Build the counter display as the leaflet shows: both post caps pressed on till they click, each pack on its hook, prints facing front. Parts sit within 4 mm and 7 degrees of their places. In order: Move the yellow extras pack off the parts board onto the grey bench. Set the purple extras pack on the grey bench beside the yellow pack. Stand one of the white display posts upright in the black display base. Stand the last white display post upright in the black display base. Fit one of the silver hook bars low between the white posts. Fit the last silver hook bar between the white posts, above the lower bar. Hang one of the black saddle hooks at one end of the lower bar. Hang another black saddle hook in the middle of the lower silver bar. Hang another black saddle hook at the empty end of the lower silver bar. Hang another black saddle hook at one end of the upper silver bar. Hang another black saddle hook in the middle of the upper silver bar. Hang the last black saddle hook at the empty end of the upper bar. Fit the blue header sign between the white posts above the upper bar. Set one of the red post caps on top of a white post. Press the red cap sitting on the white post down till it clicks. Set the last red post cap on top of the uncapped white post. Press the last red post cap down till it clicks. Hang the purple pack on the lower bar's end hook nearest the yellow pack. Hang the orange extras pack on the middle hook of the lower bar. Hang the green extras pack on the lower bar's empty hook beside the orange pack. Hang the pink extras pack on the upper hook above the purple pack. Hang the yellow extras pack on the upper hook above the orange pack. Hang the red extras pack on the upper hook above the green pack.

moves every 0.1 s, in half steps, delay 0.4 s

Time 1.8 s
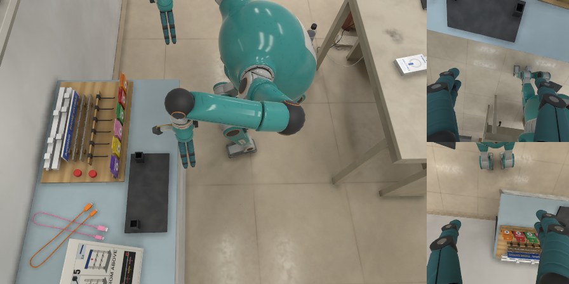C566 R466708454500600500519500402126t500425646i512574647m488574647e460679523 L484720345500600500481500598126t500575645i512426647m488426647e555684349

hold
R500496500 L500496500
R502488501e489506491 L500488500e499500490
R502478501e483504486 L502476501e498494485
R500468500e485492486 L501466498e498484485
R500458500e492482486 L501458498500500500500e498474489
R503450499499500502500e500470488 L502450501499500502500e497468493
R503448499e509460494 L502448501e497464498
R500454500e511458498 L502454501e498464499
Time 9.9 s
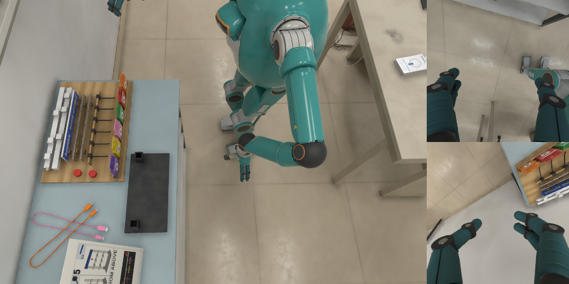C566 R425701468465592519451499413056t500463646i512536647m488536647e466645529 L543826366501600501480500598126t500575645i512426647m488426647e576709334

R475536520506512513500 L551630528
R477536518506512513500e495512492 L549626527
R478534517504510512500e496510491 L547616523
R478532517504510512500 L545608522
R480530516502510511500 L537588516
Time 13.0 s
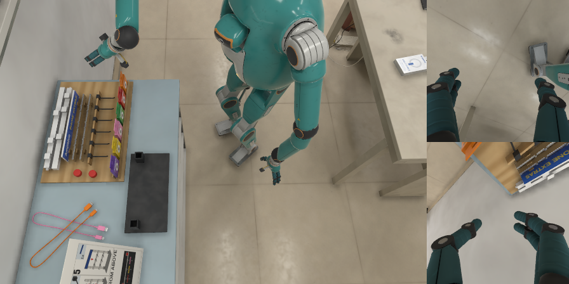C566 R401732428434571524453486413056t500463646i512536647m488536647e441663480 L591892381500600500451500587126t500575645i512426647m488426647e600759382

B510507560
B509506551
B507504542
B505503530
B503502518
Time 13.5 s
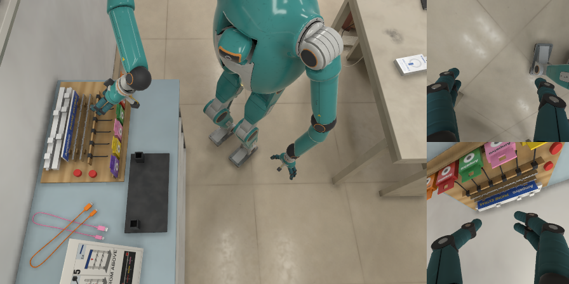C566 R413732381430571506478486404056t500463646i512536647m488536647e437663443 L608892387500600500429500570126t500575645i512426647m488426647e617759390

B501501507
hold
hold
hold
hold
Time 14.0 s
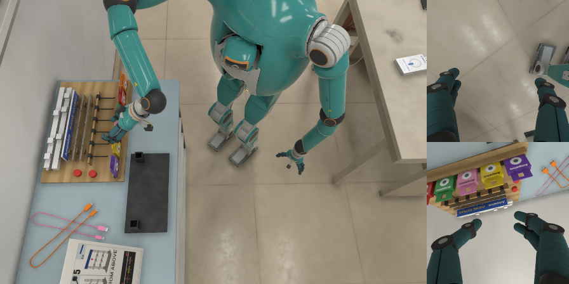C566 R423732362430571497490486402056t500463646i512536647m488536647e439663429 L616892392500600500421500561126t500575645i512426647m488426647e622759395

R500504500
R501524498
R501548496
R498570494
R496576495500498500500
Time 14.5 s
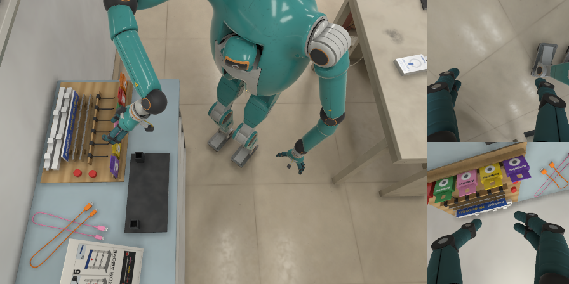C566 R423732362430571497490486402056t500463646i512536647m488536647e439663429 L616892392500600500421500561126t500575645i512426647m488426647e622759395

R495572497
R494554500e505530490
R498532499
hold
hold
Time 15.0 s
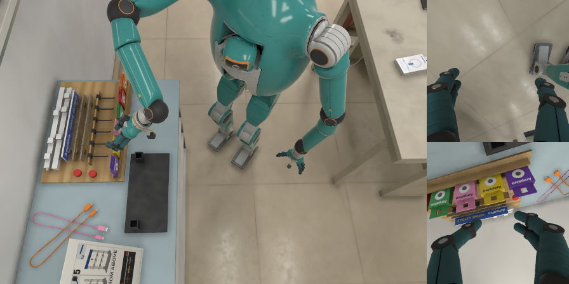C566 R422747361430571497490486401056t500463646i512536647m488536647e439674426 L616892392500600500421500561126t500575645i512426647m488426647e622759395

hold
hold
E493501
E470502
E438503
E405504
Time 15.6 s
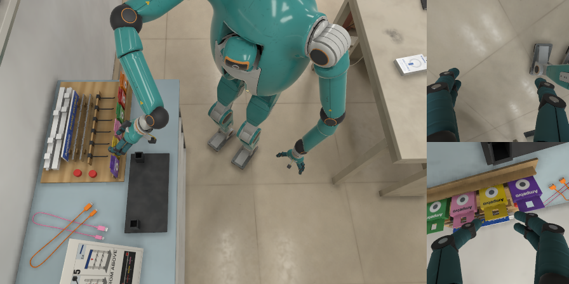C566 R422753361430571496491486401056t500463646i512536647m488536647e440676425 L616892392500600500421500561126t500575645i512426647m488426647e622759395

E381504
E369505
E373505
E393504
E424503
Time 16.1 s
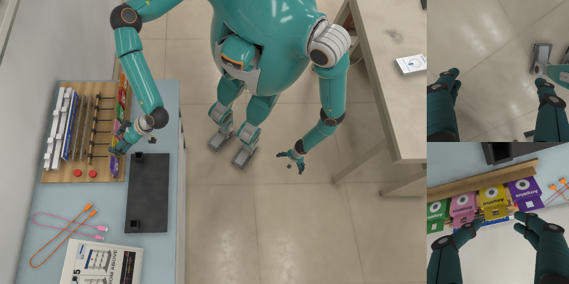C566 R422753361430571496491486401056t500463646i512536647m488536647e440676425 L616892392500600500421500561126t500575645i512426647m488426647e622759395

hold
hold
hold
hold
hold
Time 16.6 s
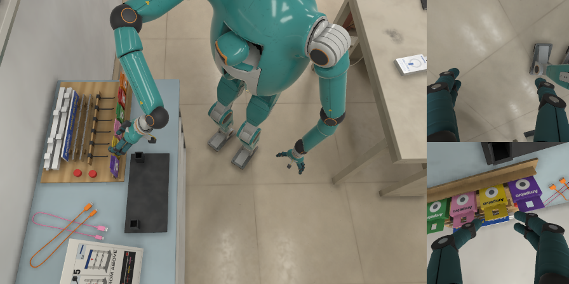C566 R422753361430571496491486401056t500463646i512536647m488536647e440676425 L616892392500600500421500561126t500575645i512426647m488426647e622759395

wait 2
R490512503499500502500
R481524505499498502500
R476528506
R478520500
R487512499
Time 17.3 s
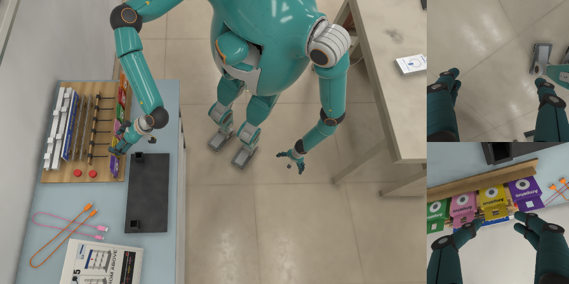C566 R421754361429571496491485401056t500463646i512536647m488536647e440677425 L616892392500600500421500561126t500575645i512426647m488426647e622759395

hold
hold
hold
Rt500505500i500496500
hold
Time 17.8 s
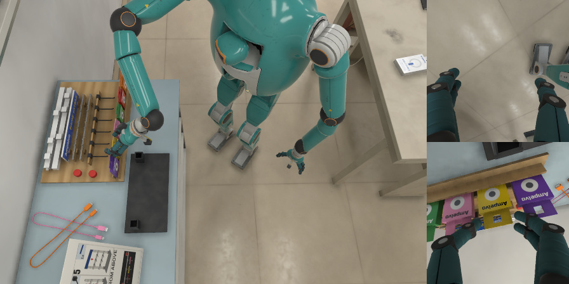C566 R417759361429570496492485401056t500463646i512536647m488536647e439680426 L616892392500600500421500561126t500575645i512426647m488426647e622759395

Rt500505500
Rt500505500i500496500
hold
Ri500496500
Rt500503500
Rt500504499i500496499
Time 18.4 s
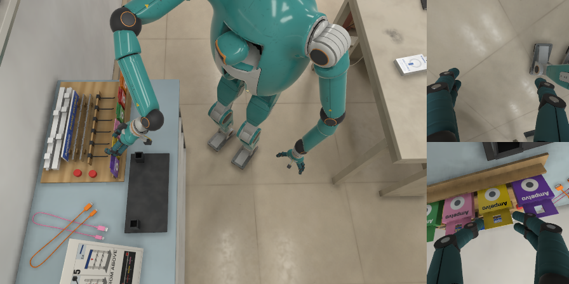C566 R417758361429570495492485401049t500468646i512532647m488536647e439680426 L616892392500600500421500561126t500575645i512426647m488426647e622759395

Rt500506499i500495499
hold
Rt500506499
hold
R500496500
R500478500
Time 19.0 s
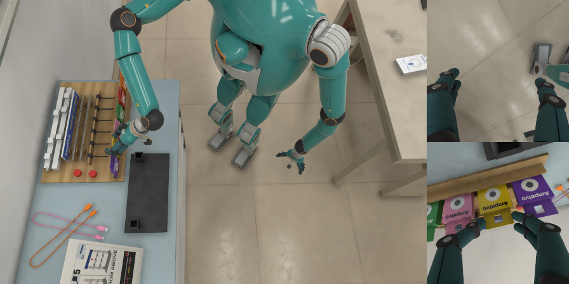C566 R417758361429570495492485401045t500471646i512531647m488536647e439680426 L616892392500600500421500561126t500575645i512426647m488426647e622759395

R500458500
R506450500
R516448502
R535450514e500458504
R553458529e499458508
R552480559e488470521
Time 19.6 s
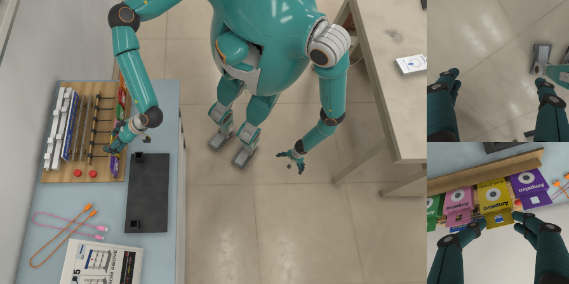C566 R417751362429570495492485401045t500472646i512532647m488536647e438675427 L616892392500600500421500561126t500575645i512426647m488426647e622759395

R542500585e476480534
R533512597e472488538
R534514599e475494535
R537512598e479496532
R536512596e481500527
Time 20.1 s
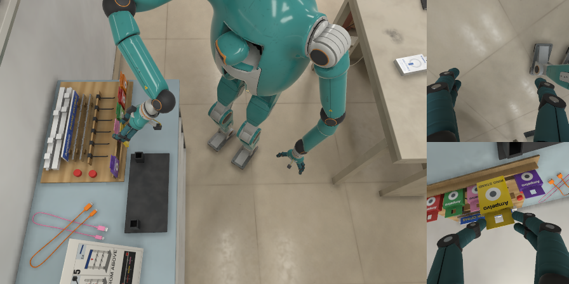C566 R429743374429570495492485401045t500472646i512532647m488536647e435666432 L616892392500600500421500561126t500575645i512426647m488426647e622759395

R535514597e482504523
R533516597e486510520
R531522585e495512509
R526536570500502500500e506510490
R516548543e509520478
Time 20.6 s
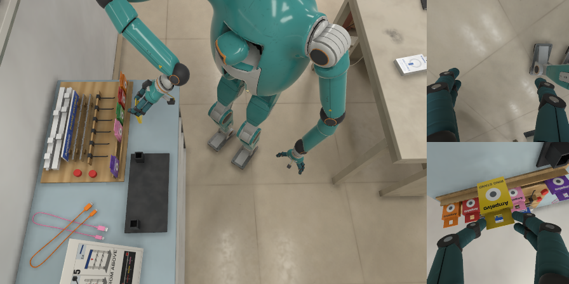C566 R439746401429571495492485401045t500472646i512532647m488536647e429665441 L616892392500600500421500561126t500575645i512426647m488426647e623759395

R505548515502502501500e505532481
R500534504e502526490
hold
hold
hold
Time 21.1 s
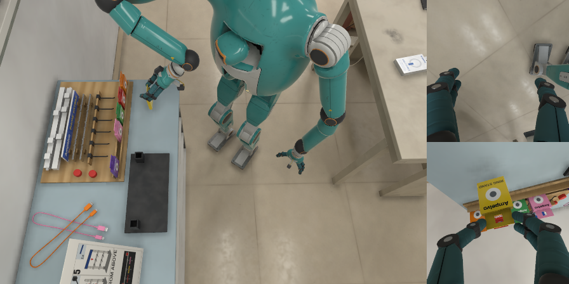C566 R444756416429570496491485401045t500472646i512532647m488536647e429671439 L616892392500600500421500561126t500575645i512426647m488426647e623759395

hold
R502506501498500499500
R503512503496500500500
R501514503
R500510500
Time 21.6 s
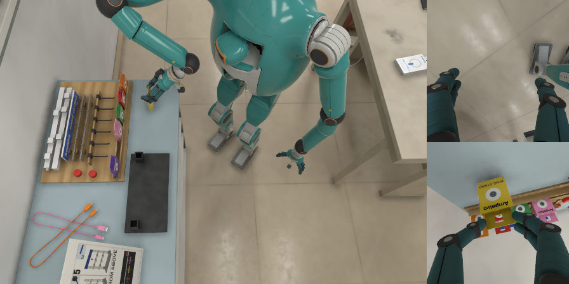C566 R444758416429570496491486401045t500472646i512532647m488536647e429672439 L616892392500600500421500561126t500575645i512426647m488426647e622759395

R500506500
R500506500
hold
hold
hold
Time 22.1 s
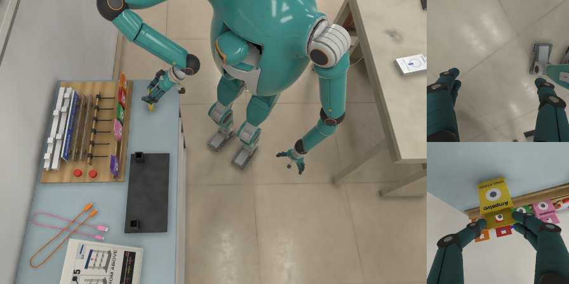C566 R444760417429570495491484402045t500472646i512532647m488536647e429674438 L616892392500600500421500561126t500575645i512426647m488426647e622759395

R500502500
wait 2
Rt500495500i500504500
hold
R500500500t500495500i500504500
Rt500495500i500503500
Rt500496500i500501500
hold
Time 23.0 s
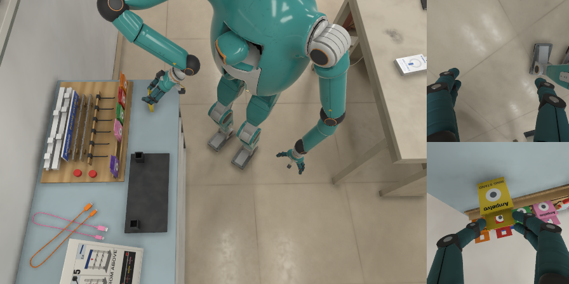C566 R444761417429570495491484402049t500469646i512534647m488536647e429675438 L616892392500600500421500561126t500575645i512426647m488426647e622759395

Rt500499500
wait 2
R519482501
R536464497e524470473
R527458474e533448466
R508464445e527452476
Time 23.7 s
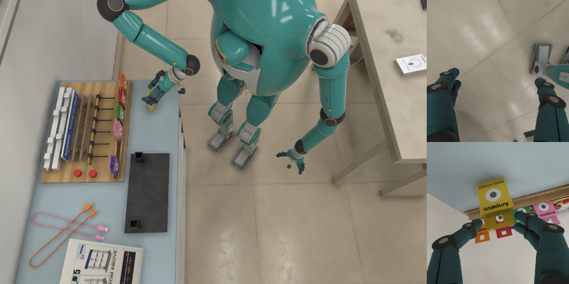C566 R444761417429570495491484402055t500464646i512536647m488536647e429675438 L616892392500600500421500561126t500575645i512426647m488426647e622759395

R484474421e514470491
R466482405e510480495
R460486399
R460486399
R459486400501500498500
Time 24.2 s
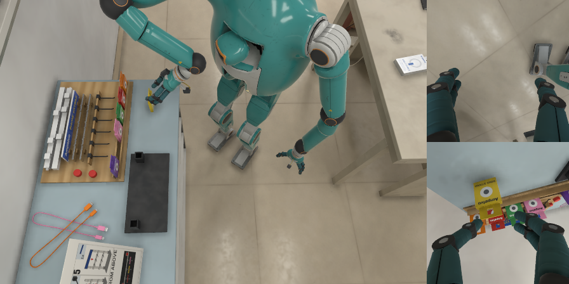C566 R449752409429570495491484402055t500464646i512536647m488536647e435665432 L616892392500600500421500561126t500575645i512426647m488426647e622759395

R460486399
R460486399500498500500
R462488399
R459488400
R459490400500498500500
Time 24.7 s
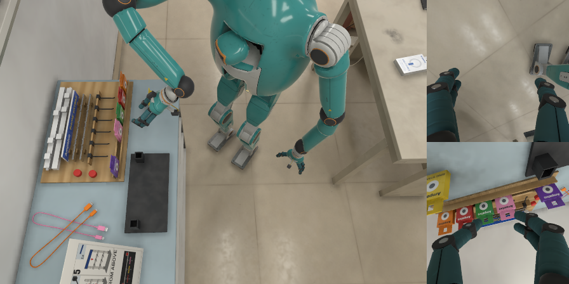C566 R438748381429571496490485402055t500464646i512536647m488536647e439665428 L616892392500600500421500561126t500575645i512426647m488426647e622759395

R462500406
R464514417
R474536447
R485552479
R493540497
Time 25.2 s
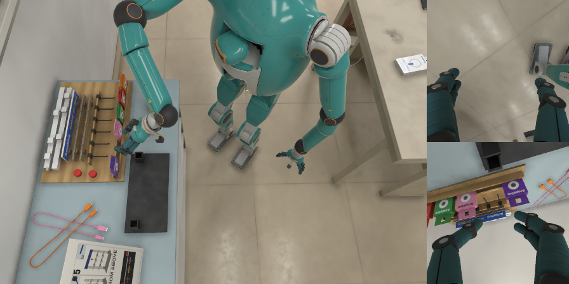C566 R427745353429571496490485402055t500464646i512536647m488536647e449673418 L616892392500600500421500561126t500575645i512426647m488426647e622759395

hold
R500502500500500500500
hold
hold
hold
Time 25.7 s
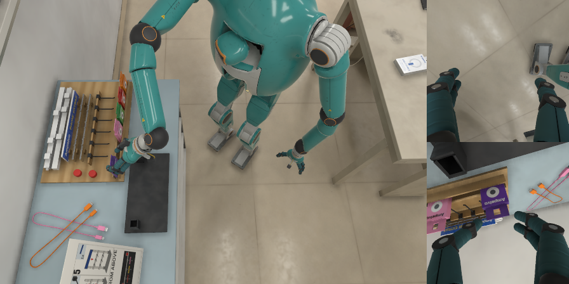C566 R422753343429571496491485402055t500464646i512536647m488536647e454683414 L616892392500600500421500561126t500575645i512426647m488426647e622759395

hold
R490510498
R481522499500498500500
R478526500
R478520500
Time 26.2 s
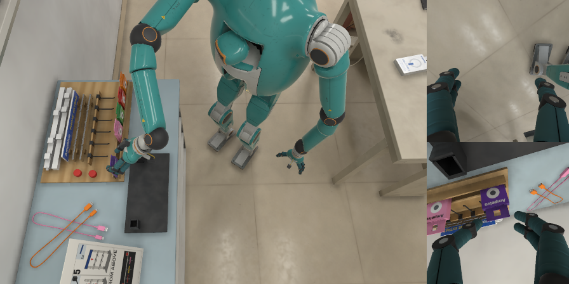C566 R422754344429571496491485402055t500464646i512536647m488536647e454683414 L616892392500600500421500561126t500575645i512426647m488426647e622759395

R487512499
Re501496498
hold
hold
Rt500505500i500496500
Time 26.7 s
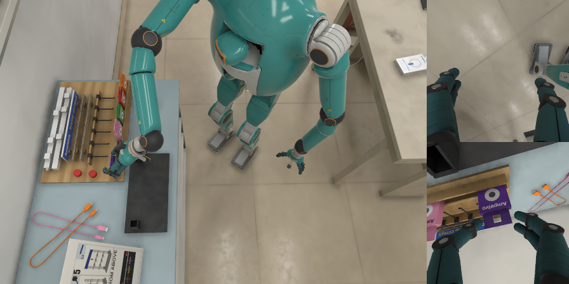C566 R417759343429571495492485401055t500464646i512536647m488536647e454687414 L616892392500600500421500561126t500575645i512426647m488426647e622759395

hold
Ri500496500
Rt500504500i500496500
Ri500496500
Ri500496500
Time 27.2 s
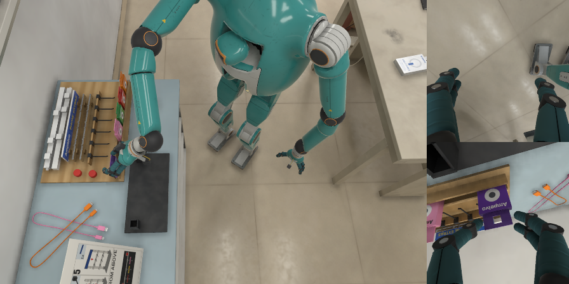C566 R417759343429571495492485401050t500467646i512534647m488536647e454686414 L616892392500600500421500561126t500575645i512426647m488426647e622759395

Rt500503500i500496500
Rt500504499i500495499
Rt500506499
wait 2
R500478500
R503456499
R507444498
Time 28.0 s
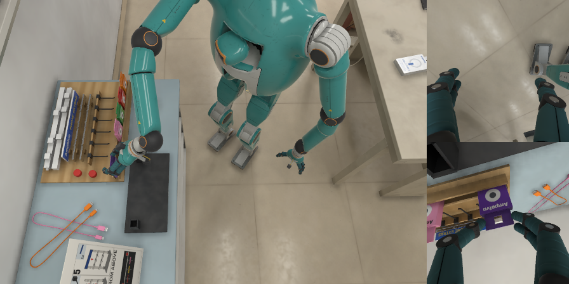C566 R417759343429571495492485401046t500471646i512531647m488536647e454687414 L616892392500600500421500561126t500575645i512426647m488426647e622759395

R518448503
R536446512
R554444526
R558450550e477434525
R553464574e469436535
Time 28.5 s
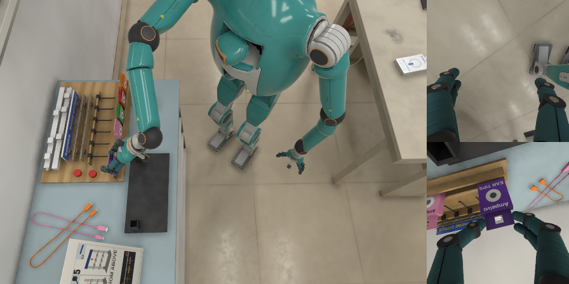C566 R419750343429571495492485401045t500472646i512532647m488536647e452679415 L616892392500600500421500561126t500575645i512426647m488426647e622759395

R548484587e468454537
R549504590e471472531
R548530587e479494522
R543550581e485514511
R537558566500502500500e494526500
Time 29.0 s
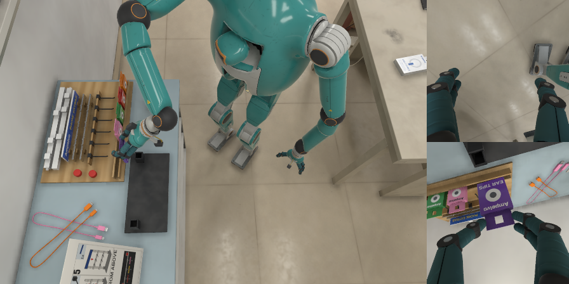C566 R432737356429570495492485401045t500472646i512532647m488536647e445664423 L616892392500600500421500561126t500575645i512426647m488426647e622759395

R529572552
R517566528
R506554511
R501534503
hold
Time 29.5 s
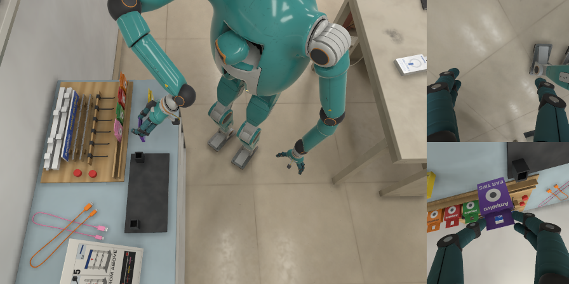C566 R444748378429571495492485402045t500472646i512532647m488536647e441668425 L616892392500600500421500561126t500575645i512426647m488426647e622759395

hold
hold
hold
R501510503497502501500
R502518505
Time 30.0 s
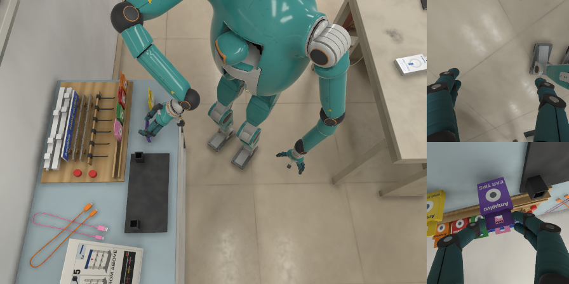C566 R445758380429571496491485402045t500472646i512532647m488536647e442673424 L616892392500600500421500561126t500575645i512426647m488426647e622759395

R502516505497502501500
R501508503
R500508500
R498508499
hold
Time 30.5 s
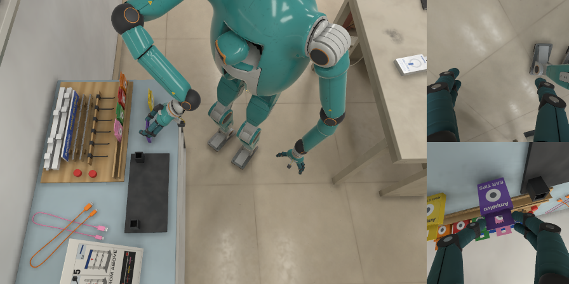C566 R446760381429570495490484402045t500472646i512532647m488536647e442675424 L616892392500600500421500561126t500575645i512426647m488426647e622759395

hold
hold
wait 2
R500502500t500495500i500504500
hold
Rt500495500i500505500
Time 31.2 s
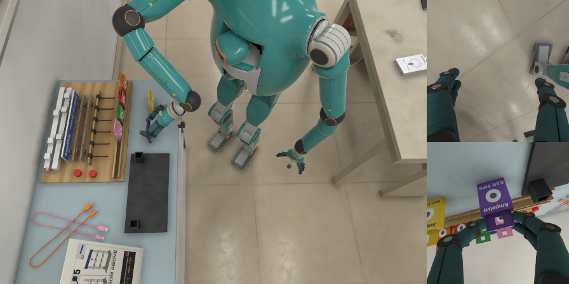C566 R445761381429570495490483402045t500472646i512532647m488536647e442676423 L616892392500600500421500561126t500575645i512426647m488426647e622759395

Rt500495500
Rt500496500i500501500
hold
Rt500499500
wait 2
R521480502
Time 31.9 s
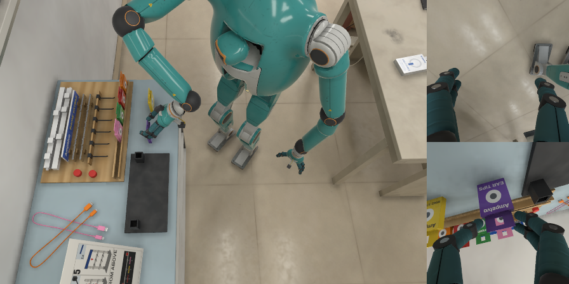C566 R445762381429570495490483402055t500464646i512536647m488536647e442676423 L616892392500600500421500561126t500575645i512426647m488426647e622759395

R536462507e512472492
R518458526496508494500
R489464549490518487500
R459474568487524484500
R440482577484528481500
R434486582485528479500e430474612
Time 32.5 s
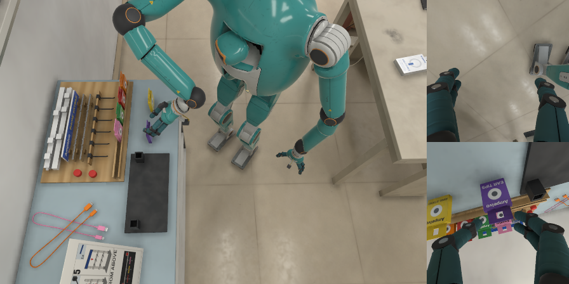C566 R450755383430571496488482402055t500464646i512536647m488536647e442671424 L616892392500600500421500561126t500575645i512426647m488426647e622759395

R434486582485528479500e440472620
R434486582485528479500
R436486582484528481500
R434484582484528481500
R432486581485528479500
